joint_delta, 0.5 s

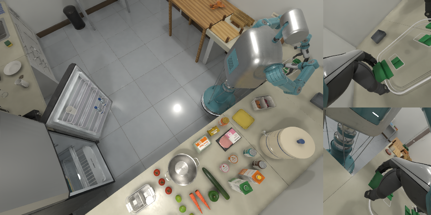R joints 59 9 -55 79 83 -96 -73, 420 3 742, 0 0 -100, -66 75 0, 69, tips 18 6 125, 21 87 125, 6 93 125. L joints 81 34 -87 76 86 -44 -13, 599 131 743, 0 0 -100, -63 78 0, 72, tips 15 -3 124, 21 -90 125, 4 -90 125. Torso joints 298. Base. Camera -706 -836 1974, -6 36 -93, 100 1 -6

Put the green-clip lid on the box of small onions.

R501499501500499502501501t497499500i500501500m499497500 L500501500505501499502499t504499500i502501501m500500500 B485505451
